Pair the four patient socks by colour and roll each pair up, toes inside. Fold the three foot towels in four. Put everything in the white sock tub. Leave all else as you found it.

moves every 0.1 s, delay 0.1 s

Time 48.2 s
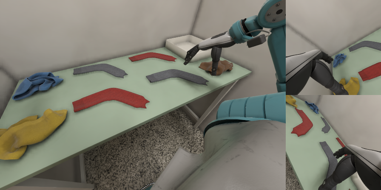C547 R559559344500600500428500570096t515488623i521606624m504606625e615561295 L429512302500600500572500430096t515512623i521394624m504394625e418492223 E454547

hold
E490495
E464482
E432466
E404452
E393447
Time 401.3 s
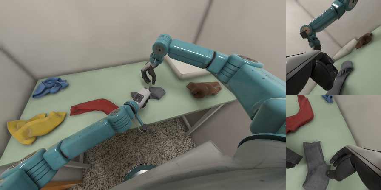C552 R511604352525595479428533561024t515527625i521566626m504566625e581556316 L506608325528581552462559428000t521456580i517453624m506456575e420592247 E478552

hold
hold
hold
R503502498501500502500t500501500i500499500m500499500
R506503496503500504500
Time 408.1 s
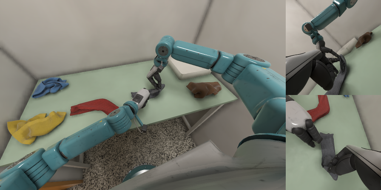C552 R520605343544586474426551544000t514539625i521551626m504550625e583554316 L505608324526582551462558427000t521456580i517453624m506456575e419591247 E478552

R491499501496490491500 L497501497500498501500
R490500501496490492500 L497501497
R490501500497490492500 L498500497499499500500
R490502500497490492500 L497501497499499500500
R490501500498491493500 L497501497499498500500
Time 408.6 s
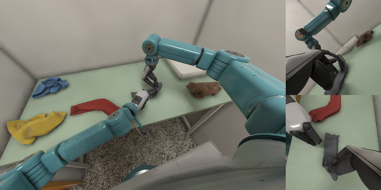C552 R515606348561576476429565528000t514539625i521551626m504550625e568555324 L502610327525582551464557426000t521456580i517453624m506456575e417594251 E478552

R492501500499493495500
R495501500499495497500 L499500499
hold
R499500500500499499500
hold
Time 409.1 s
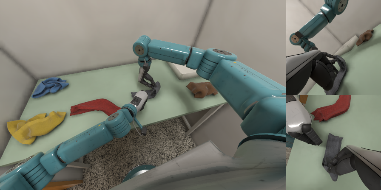C552 R512606348569570481432572518000t514539625i521551626m504550625e560554325 L501610326524583551465556425000t521456580i517453624m506456575e416594250 E478552

hold
hold
R498499499500498499500
R495498499499496498500 L499500499500499501500
R491498498499493496500
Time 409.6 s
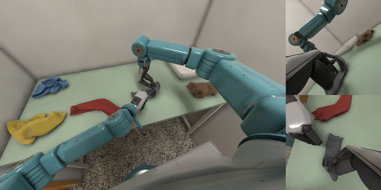C552 R511606348570569483433573517000t514539625i521551626m504550625e559554325 L501610326524583551465556425000t521456580i517453624m506456575e416594250 E478552

R489499497499491495500 L499501499500499500500
R488500497499490496500 L498501498499498500500
R487502497500489498500 L497501498499498500500
R487506497500489500500 L498501498500498500500
R486509496500489501500 L498501498500498500500
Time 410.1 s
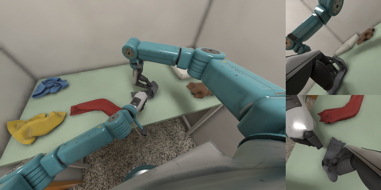C552 R505606347576564495436577505000t514539625i521551626m504550625e551554326 L500610326522583551467555424000t521456580i517453624m506456575e417595249 E478552

R487510497500490503500 L498501498500498500500
R489511497500491505500 L497500499500498500500
R491511497500492508500 L497501498499498500500
R494511498499493511500 L498501498499498500500
R496510499499495513500e518504499 L498501498500498501500
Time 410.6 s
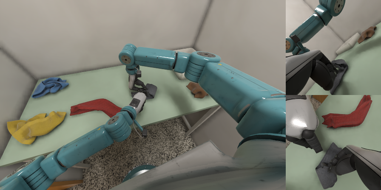C552 R499612346570571507429570493000t514539625i521551626m504550625e549557325 L498611325520584551470555422000t521456580i517453624m506456575e417596247 E478552

R498509499498496513500 L498501498500498501500
R500506499498497512500 L498501498500498500500
R501505500498499511500 L498501499500498500500
R501504500499499509500
R501503500499500506500 L499500499499499500500
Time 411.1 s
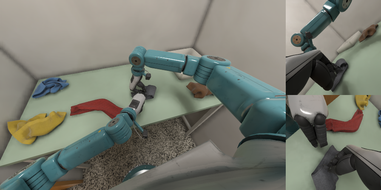C552 R499615342553585509417553486000t514539625i521551626m504550625e560558320 L499610319517584552473555421000t521456580i517453624m506456575e420596241 E478552

R500501500499500503500
hold
hold
hold
R501500500500500503500
R501501500499500506500
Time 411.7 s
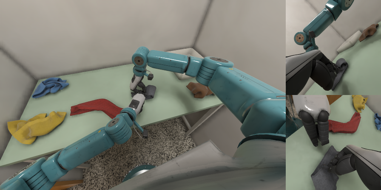C552 R499615342549587508414550486000t514539625i521551626m504550625e562559320 L499610319517584551473554420000t521456580i517453624m506456575e420596241 E478552

R501502500498500510500
R500502499498500512500
R501501500499500511500
R501501500499500508500
hold
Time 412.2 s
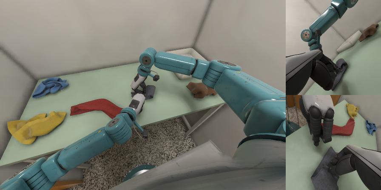C552 R499616341534594506407535485000t514539625i521551626m504550625e570562318 L499610319517584551473554420000t521456580i517453624m506456575e420596241 E478552

hold
R500500500500500501500
hold
R500500500
hold
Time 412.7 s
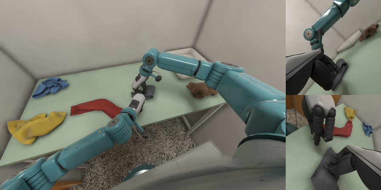C552 R499616341530595505406531484000t514539625i521551626m504550625e572562317 L499610319517584551473554420000t521456580i517453624m506456575e420596241 E478552

Rt503521492i498486494m500496497
R499500500t502507496i500499499m500505499
R498500499499500501500t502492499i501512500m500515501
R498500499499500502500t503486500i501512499m501516501
R498500499499500503500t502484500i500518499m500514501
R497500500500500503500t500491500i500510500m500506500
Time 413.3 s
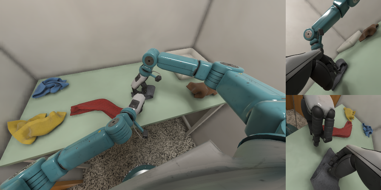C552 R498616341529596505406529484012t515533624i521559625m504562625e572563317 L499610319517584551473554420000t521456580i517453624m506456575e420596241 E478552

R497500500500500503500t500497500i500504500
R497500499
R498500499499500502500
hold
R499500500500500501500
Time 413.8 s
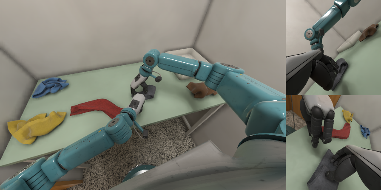C552 R497616341524597504405525484029t515525624i521568625m504568625e572563317 L499610319517584551473554420000t521456580i517453624m506456575e420596241 E478552

hold
hold
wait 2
R500497500500500501500
R500493500
R501489501499500503500
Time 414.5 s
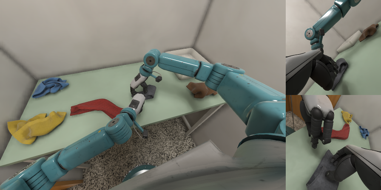C552 R496616341523597504404523484028t515525625i521568625m504568625e573564316 L499610319517584551473554420000t521456580i517453624m506456575e420596241 E478552

R502487501499500505500
R503487501499500507500
R504487501499500508500
R507488502499501510500
R509489502498502512500
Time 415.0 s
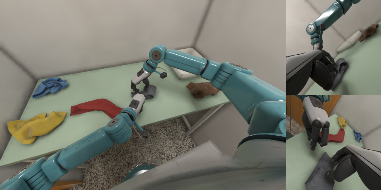C552 R497609341512599502402512483028t515525625i521568625m504568625e577562316 L499610319517584551473554420000t521456580i517453624m506456575e420596241 E478552

R511491502498502512500
R511493502498501512500
R510496502498501510500
R507498502499501507500
R504500501500501504500
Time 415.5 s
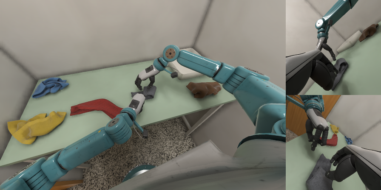C552 R502605342492600499401492486028t515525625i521568625m504568625e588564311 L499610319517584551473554420000t521456580i517453624m506456575e420596241 E478552

R501500500
hold
hold
R498502500500499497500t500503500i500498500m500497500
R496505499500499494500t500504499i500499500m500499499
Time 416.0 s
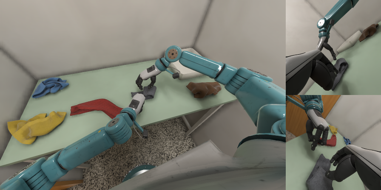C552 R502605342490599499401490487028t515525625i521568625m504568625e590564310 L499610319517584551473554420000t521456580i517453624m506456575e420596241 E478552

R493509499501498490500t500510498i500495499m500497499
R492512499501498488500t500501500i500501500m500499500
R493515499501498489500t500506499i500497499m500498500
R495517499502499490500t500497501i500500501m500500501e486499507
R498518499501499493500t500502500i500498500m500499500
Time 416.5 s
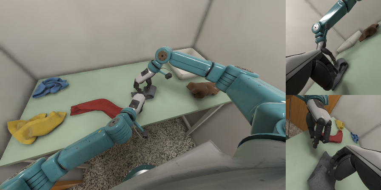C552 R500611342508600500402508483018t515532623i521565624m504565625e582564313 L499610319517584551473554420000t521456580i517453624m506456575e420596241 E478552

R499517500501499496500t500496501i500501501m500500501
R500514500501500498500
R501510500
R501506500m500500499
hold
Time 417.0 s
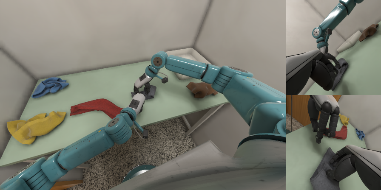C552 R498619346514599502402514484022t515529624i521566626m504565626e577566318 L497611324517584551473554420000t521456580i517453624m506456575e417597246 E478552

hold
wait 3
Rt500504500i500496500m500497501
Rt500505500i500494500m500496501
Rt500505500i500494500m500495500
Rt500505500i500494500m500494500
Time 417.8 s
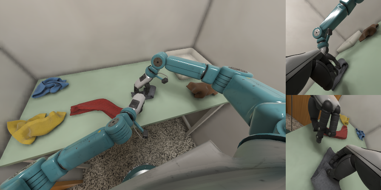C552 R498620346513599502402514484015t515532624i521561626m504562626e577567318 L497611324517584551473554420000t521456580i517453624m506456575e417597246 E478552

Rt500505500i500494500m500494500
Rt500505500i500493500m500494500
Rt500505500i500493500m500494500
Rt500505500i500493499m500494500
Rt500506499i500493498m500494499
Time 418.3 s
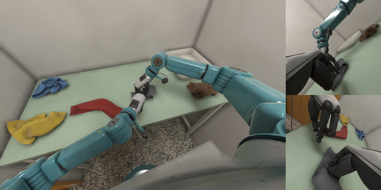C552 R498620346513599502402514484000t515538625i521553626m504553626e577567318 L497611324517584551473554420000t521456580i517453624m506456575e417597246 E478552

Rt500508499m500494499
Rt500505499i499496499m500498499
Rt501513496i499492497m501496498
Rt502521492i498487495m501493496
Rt503524490i498485493m501491495
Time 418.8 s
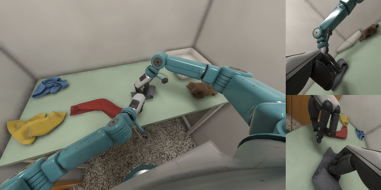C552 R498620346513599502402514484000t514539626i522549625m504551626e577567318 L497611324517584551473554420000t521456580i517453624m506456575e417597246 E478552

Rt503524490i498486494
hold
hold
hold
hold
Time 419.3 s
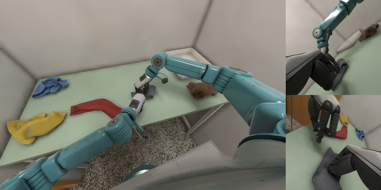C552 R498620346513599502402514484000t513539625i518544623m505551626e577567318 L497611324517584551473554420000t521456580i517453624m506456575e417597246 E478552

hold
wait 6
R500496500500500497500
R501492500501500494500 L501500500
R501487500501501491500 L501500501501501500500
R502484501502502490500 L502500501
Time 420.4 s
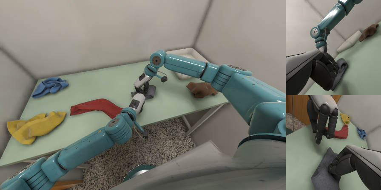C552 R499617346519598503403519484000t513539625i518545624m505551626e576565319 L497611324517584551473554421000t521456580i517453624m506456575e418597246 E478552

R504483501501503489500 L502500501500502500500
R506485502501505489500 L502499500500502500500
R509486502500508490500 L502499501500502500500
R511487502500511492500 L502499501500502500500
R512489503500513493500 L502500501500502500500
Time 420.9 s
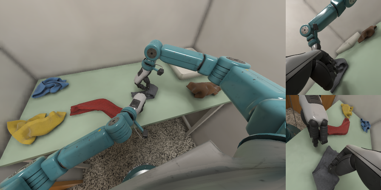C552 R503609347537593501407537494000t513538625i518545624m505551626e572560322 L498611324519584551470555422000t521456580i517453624m506456575e417597247 E478552

R513491503500514494500 L502500500
R514493502500514495500 L502500500501502500500
R514494502501514498500 L502499501
R513496501501514500500 L502499501500502500500
R513497500501514501500 L502499501500502499500
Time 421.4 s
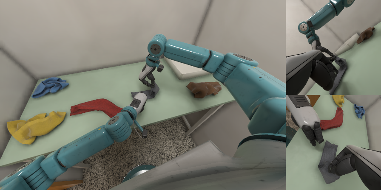C552 R510605348543590492412544518000t513538625i518545624m505551626e575557322 L500611324521583551468555423000t521456580i517453624m506456575e417596247 E478552

R514497500501514502500 L502500501500502500500
R514498499501514503500 L502500501500502500500
R514499499501514503500e520496492
R514499498501514504500 L502499500500502500500
R515499497502513505500 L502499500501502500500
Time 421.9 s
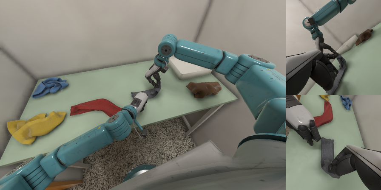C552 R518603343536592483417539540000t513538625i518545624m505551626e586555315 L502609320522583551466555424000t521456580i517453624m506456575e419594243 E478552

R515501496503511506500 L502500501
R514503496504510506500 L502500501500501500500
R513504495504509506500 L502499501500502500500
R510503496504507505500
R507502497503504504500
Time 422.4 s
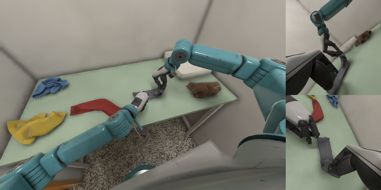C552 R525604341522596483423528557000t513538625i518545624m505551626e599554308 L503609321524583551463556426000t521456580i517453624m506456575e419593244 E478552

R503501498501502502500 L500500500
R501501499
hold
hold
hold
R502501499502500502500 L501500501500501499500
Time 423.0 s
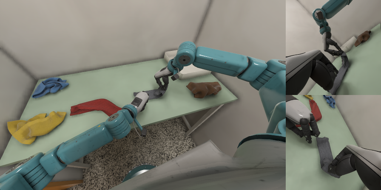C552 R526604340519597484424525560000t513538625i518545624m505551626e602553305 L503609321524583551463556426000t521456580i517453624m506456575e418593244 E478552

R503501498503500504500 L501501503
R506502497505500506500 L501501505501502499500
R507504496507500508500 L502500506502503499500e498496505
R508505495508500510500 L502501507502503499500
R509505494508500511500 L503501508502503499500
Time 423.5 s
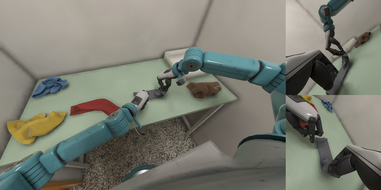C552 R528606339509599493422512562000t513538625i518545624m505551626e608552300 L504609323527582551462558428000t521456580i517453624m506456575e418592245 E478552

R510505494509500511500 L503501508502503499500
R509505494509500511500 L503501508502503499500
R509506494509500511500 L503501508502503498500
R508507494509500511500 L503501508502503498500
R508508494509500511500 L503501508502503499500
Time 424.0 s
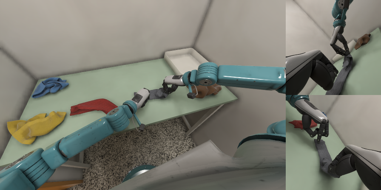C552 R532609337489599509422486562000t513538625i518545624m505551626e619546289 L506610327532579552459561432000t521456580i517453624m506456575e418591247 E478552

R508507494509500511500 L503501508502503499500
R507506494508500510500 L503501507501503499500
R505506495506500508500 L502501506501502499500
R504506496505500506500 L501501504501502499500
R504505498504500505500 L501501504
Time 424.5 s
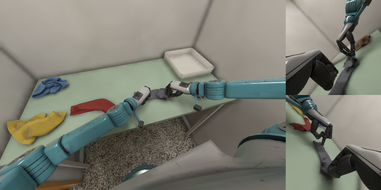C552 R535612334473594522427465558000t513538625i518545624m505551626e623541282 L507610331536577553457564436000t521456580i517453624m506456575e419590249 E478552

R502503498503499504500 L501500503
hold
hold
R500499500
hold
hold
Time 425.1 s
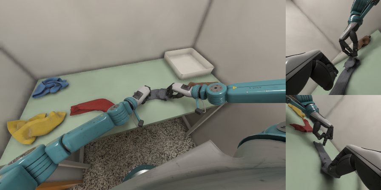C552 R536613333468592525428460557000t513538625i518545624m505551626e624541281 L508610332536577553457564436000t521456580i517453624m506456575e420590249 E478552

hold
L501501503
L503501506
L505500510501499500500
L506500513501497500500
L507500514500497500500
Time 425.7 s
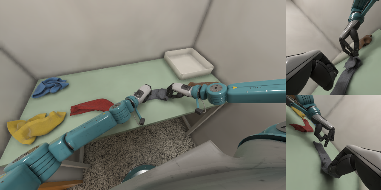C552 R536613334468591525428460557000t513538625i518545624m505551626e624540281 L509610335536576554458565436000t521456580i517453624m506456575e422589251 E478552

L507500515500497500500
L507501514
L507502512500498500500
L506501510
L505502508500499500500
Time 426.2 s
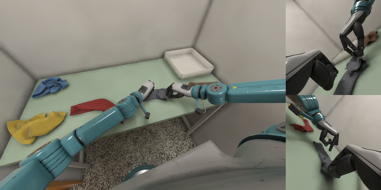C552 R536613334468591525428460557000t513538625i518545624m505551626e624540281 L513611342534576555460564435000t521456580i517453624m506456575e430589254 E478552

L504502506e507497504
L503504504500499500500e505497504
L503508503e504498503
L503513502e505500502
L503514502e505500501
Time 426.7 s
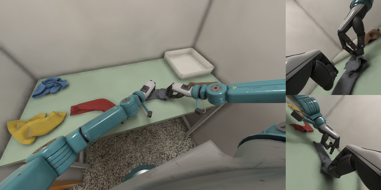C552 R536613334468592525428460557000t513538625i518545624m505551626e624541282 L515614345533576555461564434000t521456580i517453624m506456575e433588256 E478552

L503515501e506500500
L506513498e506502499
L508509496e507503498
L510505494e506502499
L510502494e505500501
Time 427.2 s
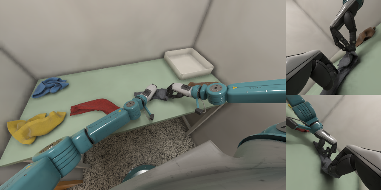C552 R536613334468591525428460556000t513538625i518545624m505551626e624541281 L518620344533576555461565434000t521456580i517453624m506456575e437589255 E478552

L511500494e505499502
L511499495e505498502
L509500496e504499501
L505500497e503500500
L503500498e502501499
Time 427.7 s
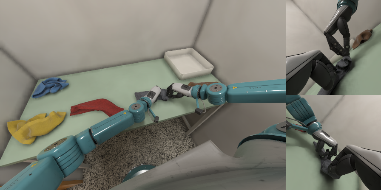C552 R536613334468591525428460556000t513538625i518545624m505551626e624541282 L523620342533576555461565434000t521456580i517453624m506456575e439589256 E478552

L501500499e501500500
hold
hold
hold
L496499501
L492498502
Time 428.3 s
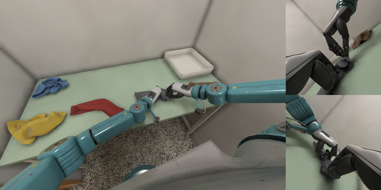C552 R536613334468591525428460556000t513538625i518545624m505551626e624541282 L523620341533576555461564434000t521456580i517453624m506456575e440589256 E478552

L488493499
L486488495499499501500
L486483492498499501500
L487480489497500502500
L487483486497500502500
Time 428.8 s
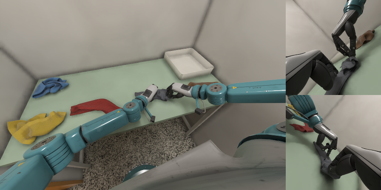C552 R536613334468591525428460556000t513538625i518545624m505551626e624541282 L516614339532578554461563433000t521456580i517453624m506456575e432586257 E478552

L487489483497500502500e477490501
L487492480498499501500e479494498
L488493478498499501500
R500500500 L490495477497499501500
L492497478497498502500
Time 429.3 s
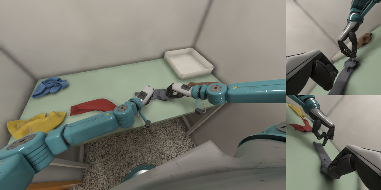C552 R536613334468591525428460556000t513538625i518545624m505551626e624541281 L510609329529581551460559430000t521456580i517453624m506456575e420582257 E478552

L494499481
L496500486499499501500
L498500493
hold
L500500500
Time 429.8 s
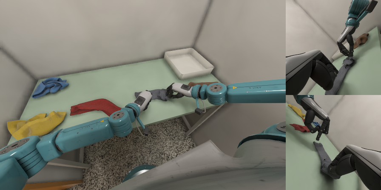C552 R536613334468591525428460556000t513538625i518545624m505551626e624541282 L507608321526583550461556427000t521456580i517453624m506456575e416583254 E478552

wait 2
R500499501499500499500
R499498502498500497500
R498496503496500495500
R497496503495500494500
R497496503494500493500
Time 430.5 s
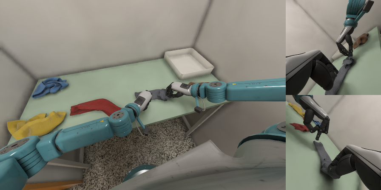C552 R536612334472593522427464558000t513538625i518545624m505551626e624541282 L507608321526583550461556427000t521456580i517453624m506456575e416583254 E478552

R496495503493500491500
R496494503492499490500
R495495503491498489500
R495496504491498488500
R494496503491498488500
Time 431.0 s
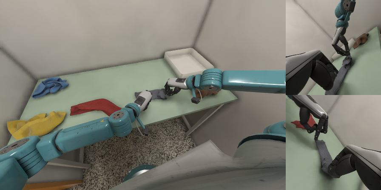C552 R534610336488599510422484560000t513538625i518545624m505551626e621544286 L507608321526583550461556427000t521456580i517453624m506456575e416583254 E478552

R494496504491498489500
R494496504491498489500
R494497504492498488500
R493497504492498488500
R493497504492497488500
